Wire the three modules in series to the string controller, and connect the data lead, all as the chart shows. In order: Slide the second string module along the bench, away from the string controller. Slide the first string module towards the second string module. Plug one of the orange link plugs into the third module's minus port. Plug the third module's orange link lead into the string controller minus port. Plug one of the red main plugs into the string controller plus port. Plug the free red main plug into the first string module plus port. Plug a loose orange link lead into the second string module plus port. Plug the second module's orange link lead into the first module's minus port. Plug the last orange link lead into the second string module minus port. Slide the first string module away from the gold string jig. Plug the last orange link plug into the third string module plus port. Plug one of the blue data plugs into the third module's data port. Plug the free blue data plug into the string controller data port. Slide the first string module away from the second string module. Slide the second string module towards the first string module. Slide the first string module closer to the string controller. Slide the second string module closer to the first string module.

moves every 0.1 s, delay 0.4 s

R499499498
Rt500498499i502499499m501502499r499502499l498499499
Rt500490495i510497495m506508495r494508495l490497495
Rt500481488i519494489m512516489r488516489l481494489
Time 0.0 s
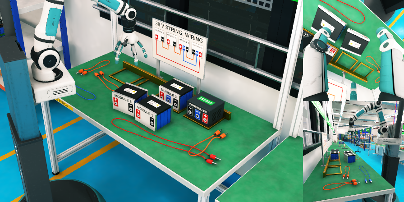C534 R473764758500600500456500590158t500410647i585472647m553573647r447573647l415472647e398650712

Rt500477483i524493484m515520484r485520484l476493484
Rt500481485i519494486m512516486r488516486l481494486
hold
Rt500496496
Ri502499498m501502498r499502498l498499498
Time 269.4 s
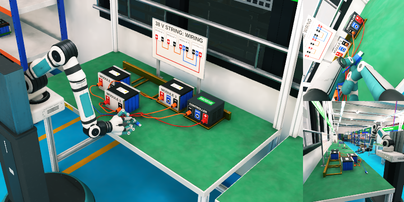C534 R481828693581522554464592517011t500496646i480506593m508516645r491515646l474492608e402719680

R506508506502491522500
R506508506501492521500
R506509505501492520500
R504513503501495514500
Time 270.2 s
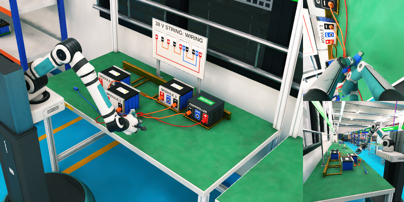C534 R485837698540556573415552506011t500496646i480506593m508516645r491515646l474492608e407721684

hold
hold
Rt500497501m499495497r500498498
R499499501t500489502m504505500r496505500
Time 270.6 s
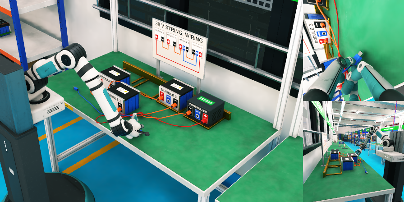C534 R486844699534558574412546505011t500496646i480506593m508516645r491515646l474492608e411726683

Rt500488503
Rt500488502m503506499r496506500
Rt500488502m502503501r498502501
Rt500488501m501500501r499499501
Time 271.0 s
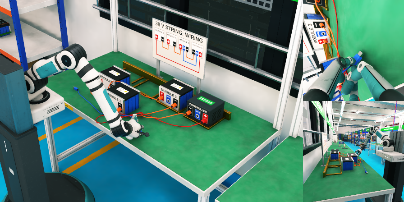C534 R486844699535558574412546505012t500494646i480506593m509515645r491515645l474492608e411726683

Rt500491500m501498502
Rt500497499
Rt500502497
Rt500505497
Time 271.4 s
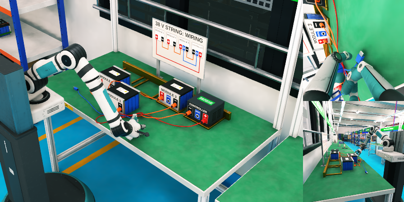C534 R485844699535558574412546505030t500479649i480506593m512520645r487520646l474492608e411726683

Rt500504497
Rt500501499
R498499501t500499501
R493499505
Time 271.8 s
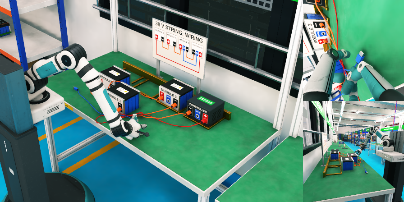C534 R485844699535558574412546505032t500474648i480506593m513519646r487519646l474492608e411726683

R488499508t500499501
R485498510
R484497508
R483492499
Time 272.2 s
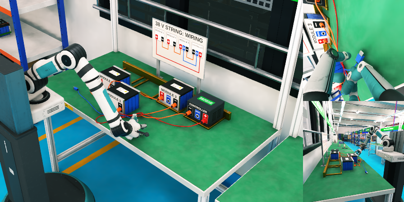C534 R485844699535558574412546505030t500477646i480506593m513518646r487519646l474492608e411726683

R483486491498499500500
R488482490489494499500
R495481494480489498500
R500484501474486497500
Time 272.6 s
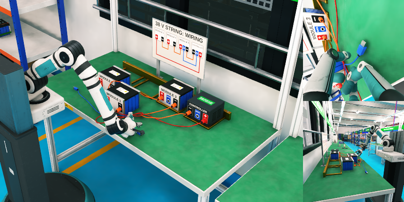C534 R479844703535558574412546505030t500476647i480506593m513518646r487519646l474492608e409723684

R503488506472485497500
R504489508471485497500
R503489508471486497500
R503489508471486497500
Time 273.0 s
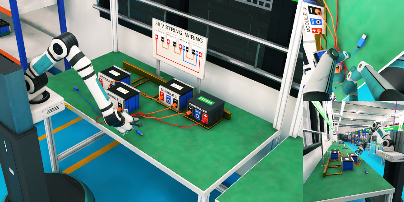C534 R475837699529571564413548486030t500476647i480506593m513518646r487519646l474492608e402714688

R503490508472486497500
R503491508473486497500
R502491507475487497500
R501493506480490498500
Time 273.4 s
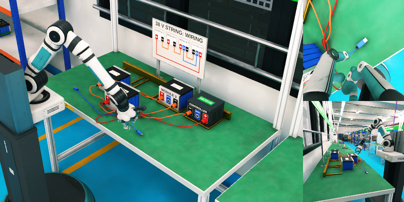C534 R476833701522592533422537449030t500476647i480506593m513518646r487518646l474492608e395705701

R501495504486493498500
R500497501492496499500
hold
hold
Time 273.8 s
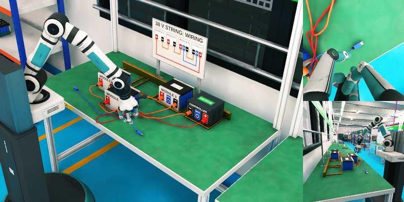C534 R477830703522598504435517426030t500476647i480506593m513518646r487518646l474492608e390700712

R499500500500500500500
hold
hold
R503508499500504500500
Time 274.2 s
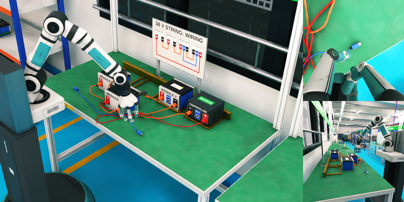C534 R478829704524597492441508420030t500476647i480506593m513518646r487518646l474492608e388699715

R507519498500509500500
R510527497500512500500
R511530497500513500500
R509527497500509500500
R506521498500504499500
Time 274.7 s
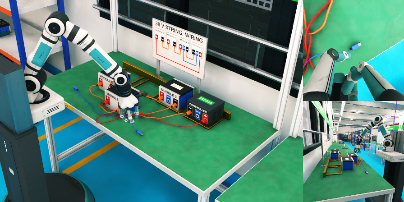C534 R478830704523597491439508421030t500476647i480506593m513518646r487518646l474492608e390700715

R503517498
R503515498
R502510498
hold
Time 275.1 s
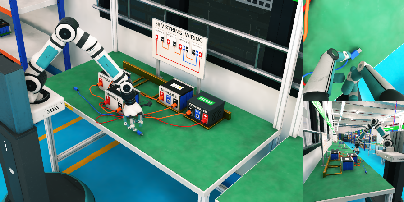C534 R483844702521597488426507433030t500476647i480506593m513518646r487518646l474492608e401707715

Rr498501502
Rr497503503
R499500500r496503503
R497491501r495504503
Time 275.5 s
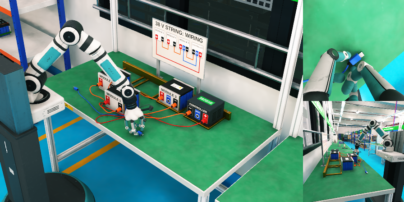C534 R485849701521597487426508433029t500476647i480506593m513518646r488517645l474492608e406710714

R494480502r494505504
R491467504r498502501
R489458505r502499499
R490461505
R493472503r503498498
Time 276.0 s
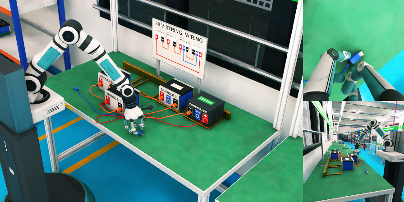C534 R484847702522597487426508433031t500476647i480506593m513518646r485519648l474492608e405710714

R496485501
hold
R500499500
hold
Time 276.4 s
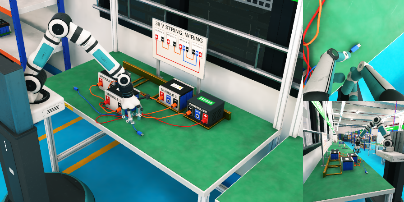C534 R480831704522597488426508433031t500476647i480506593m513518646r486519648l474492608e393702716

hold
hold
hold
R499499499
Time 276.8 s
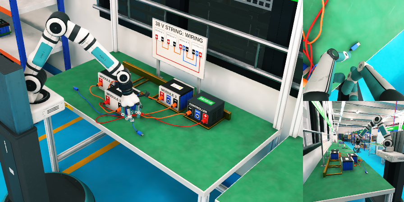C534 R480829704522597488426508433030t500476647i480506593m513518646r487518647l474492608e391700716

hold
R499499499
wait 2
R504510497502502501500
R508522493504503503500
R510529491504503504500
R510529492504503503500
R507525494
